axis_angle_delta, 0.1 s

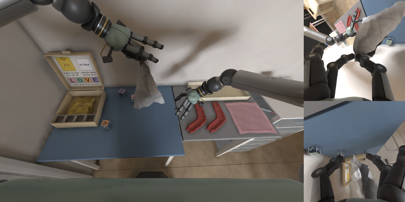R 549 -156 973, -1 70 -71, -98 11 13, 59, tips 0 -39 145, 23 102 129, 0 37 146, -23 102 129. L 532 35 1299, 12 -69 -71, 53 65 -54, 0, tips 0 12 144, 23 -78 145, 0 -6 145, -23 -89 140. Base. Head 0 52. Camera 131 0 1545, 61 0 -79, 0 -100 0

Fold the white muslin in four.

right position: 0.0 0.0 0.0; gripper: 6.0; thumb: 0.0 0.0 0.0; index: 0.0 0.0 0.0; middle: 0.0 0.0 0.0; ring: 0.0 0.0 0.0
left position: 0.0 0.0 0.0; thumb: 0.0 -0.9 -0.3; index: 0.0 0.0 0.0; middle: 0.0 1.2 -0.6; ring: 0.0 0.0 0.0
base: 0.0 0.0 0.0
head: 0.0 0.1
